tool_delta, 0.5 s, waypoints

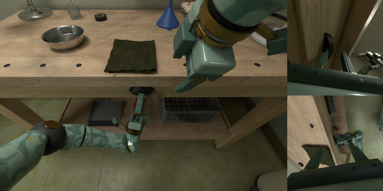R 83 185 228, -14 91 39, -1 39 -92, 77. L -10 374 312, 21 -76 62, 0 -63 -78, 35. Base. Head 0 50. Camera 1140, 0 77 64, 100 0 0

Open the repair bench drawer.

R500502498500500500500 L496520488498499499497 B500500500
